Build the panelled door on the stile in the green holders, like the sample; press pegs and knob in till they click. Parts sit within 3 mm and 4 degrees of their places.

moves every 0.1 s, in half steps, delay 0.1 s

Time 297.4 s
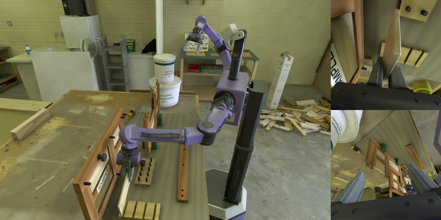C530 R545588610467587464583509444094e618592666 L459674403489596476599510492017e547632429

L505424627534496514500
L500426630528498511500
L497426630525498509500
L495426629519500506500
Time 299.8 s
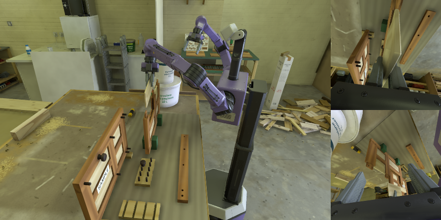C530 R545588610467587464583509444094e618592666 L478613514496592461599501490017e535580474

L500518498
hold
hold
hold
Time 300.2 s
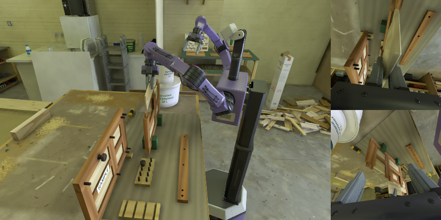C530 R545588610467587464583509444094e618592667 L478616514496592461600500490017e535581473

L502498500498500500500
hold
hold
hold
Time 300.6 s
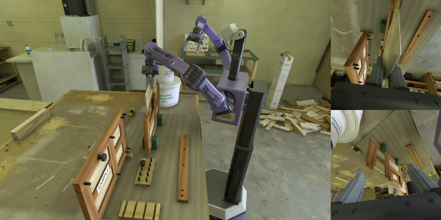C530 R545588610467587464583509444094e618592667 L478616514496592461600500490017e535581473

L500498500496500501500
L500496498491500502500
L501496496487500502500
L501496496487500502500
